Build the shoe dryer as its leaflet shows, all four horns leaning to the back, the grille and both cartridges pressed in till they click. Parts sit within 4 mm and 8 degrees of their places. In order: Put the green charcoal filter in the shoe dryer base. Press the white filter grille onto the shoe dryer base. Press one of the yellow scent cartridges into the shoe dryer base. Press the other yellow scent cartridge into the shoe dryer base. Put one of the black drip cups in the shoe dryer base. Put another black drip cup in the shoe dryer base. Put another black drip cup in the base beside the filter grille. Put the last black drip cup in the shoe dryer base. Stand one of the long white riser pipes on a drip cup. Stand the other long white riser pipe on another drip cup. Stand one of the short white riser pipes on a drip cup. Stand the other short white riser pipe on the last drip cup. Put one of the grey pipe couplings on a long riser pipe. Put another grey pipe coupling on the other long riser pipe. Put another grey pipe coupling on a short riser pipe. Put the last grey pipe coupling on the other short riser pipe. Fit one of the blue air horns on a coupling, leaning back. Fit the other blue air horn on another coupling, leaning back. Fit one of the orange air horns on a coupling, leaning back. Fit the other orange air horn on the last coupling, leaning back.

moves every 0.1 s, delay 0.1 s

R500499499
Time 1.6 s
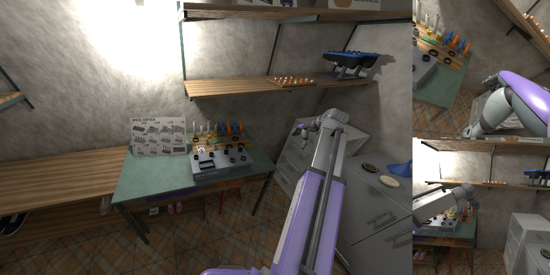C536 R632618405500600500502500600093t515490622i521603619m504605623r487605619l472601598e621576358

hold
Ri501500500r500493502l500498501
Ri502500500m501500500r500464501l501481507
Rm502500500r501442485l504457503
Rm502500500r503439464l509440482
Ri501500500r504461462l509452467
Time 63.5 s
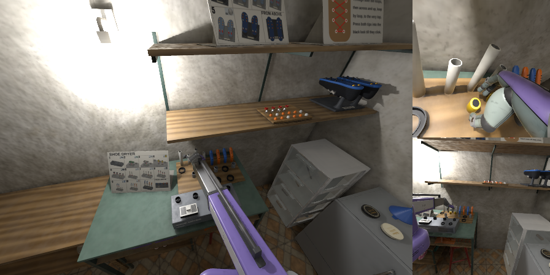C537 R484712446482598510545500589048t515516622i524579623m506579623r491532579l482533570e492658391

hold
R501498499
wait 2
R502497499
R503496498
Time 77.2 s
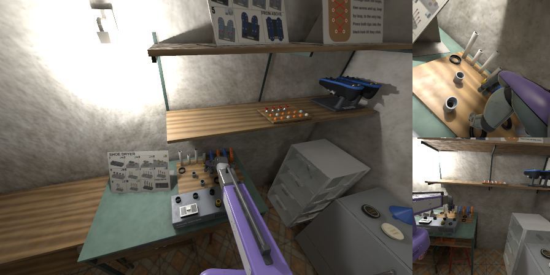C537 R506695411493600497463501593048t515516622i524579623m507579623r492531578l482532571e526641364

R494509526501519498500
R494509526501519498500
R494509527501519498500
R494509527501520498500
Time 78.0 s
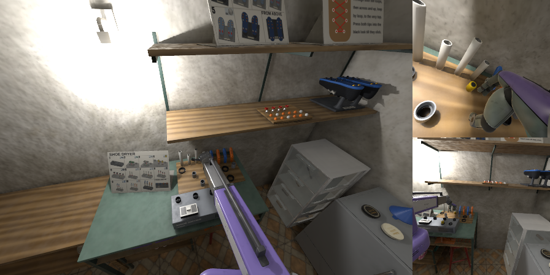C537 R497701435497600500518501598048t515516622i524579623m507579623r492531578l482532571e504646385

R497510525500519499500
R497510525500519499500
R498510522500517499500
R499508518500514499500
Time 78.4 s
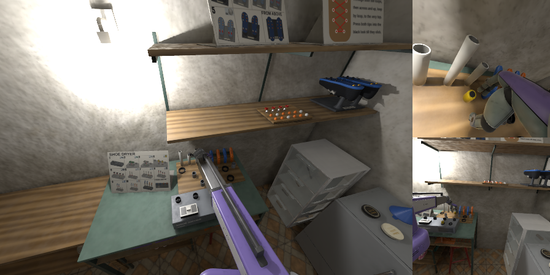C537 R496706446499600500544501590048t515516622i524579623m507579623r492531578l482532571e494651398

R500505512500510499500
R501502505
hold
R501499499
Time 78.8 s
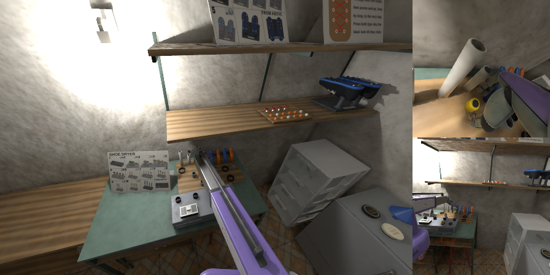C537 R495709453500600500560500580048t515516622i524579623m507579623r492531578l482532571e490654405

hold
R501501499t500502500i500498500m500497500
R501507499t500506500i500495500m500493500
R501513499t500509500i500491500m500490500
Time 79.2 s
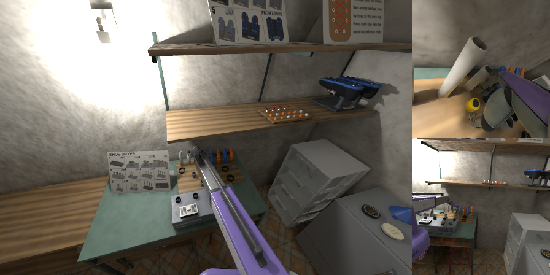C537 R495710453500600500559500580046t515517622i524578623m507578623r492531578l482532571e490654405

R501515499t500510500i500490500m500489500
R501511499t500508500i500492500m500495500
R501505499t499508500i500493500m500495500
R500501499t500501499i500496499m500497499
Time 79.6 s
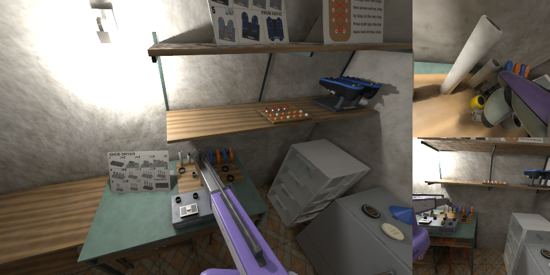C537 R495716453500600500559500581025t516527622i524567623m507567623r492531578l482532571e490659406

R500500499t502517494i499489497m499488496r500499497l501500498
Rt504533484i497480494m499481492r500499496l501499496
Rt506540478i497478492m499479490r500499496l502499496
Rr500499496l502499496
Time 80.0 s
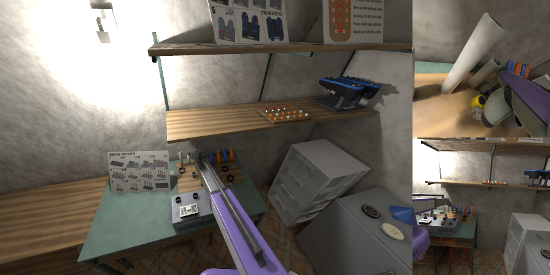C537 R495716453500600500559500581020t515529621i524564623m506564622r492531576l482532569e490660406

R501497499t505538480i497478493m497479490r500499496l502500496
R501493499t505535482i496481494m495480491r500499496l501499496
R501487500t504531485i496483495m498482492r500499496l501499496
R501483500t503523490i496487496m505485494r500499496l500499496
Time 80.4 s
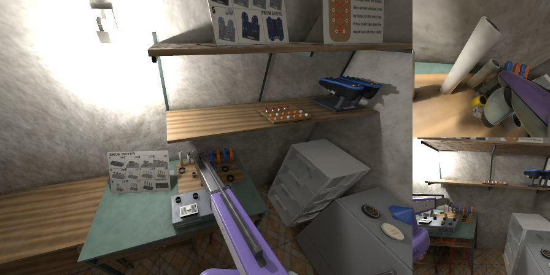C537 R495715453500600500559500581016t516531621i525562623m501563622r492529572l484531563e490659405

R501484499t501517494i497490497m504488495r500499496
R501490499t500512496i497492498m502490496r500499496l500500498
Rt499508498i497494499m501492497r500499496l500501498
Rt500510497m501491497
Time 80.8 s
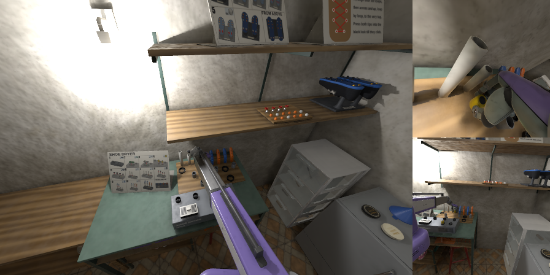C537 R495710453500600500559500580019t516530621i525563623m505565623r492528568l483530559e490654405

Rt501515495i498492498m501489496r500500497
R502498496500497500500t501518494i498490498
R504495489500492500500i498491498r500501498
R507492482500487501500t502520493i498490498
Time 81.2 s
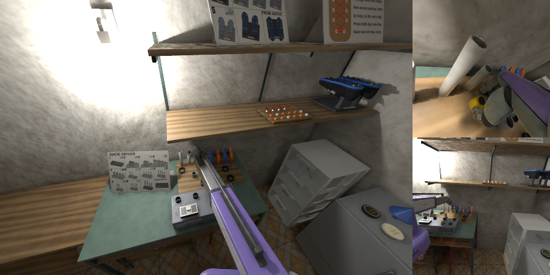C537 R495710452500600500557500582020t515529622i524563623m506564623r492528565l483531557e490654405

R509491477501484501500t502518494i498491498
R510490474501482500500t502517494r499501498
R510490473500481500500t502516494i498492498m500491496
R510490473500480500500t502516495l501500500
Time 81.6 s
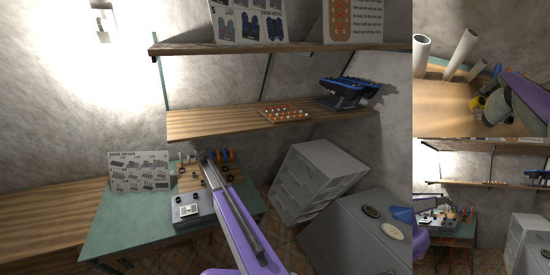C537 R498707444500600500539500592020t515528622i524563623m506564623r492528564l483531557e498651394

R511490474500480501500
R512490473500480501500t502519493m500490496
R512490473500481500500t502520493i498491498
R512491473500481500500l500500501
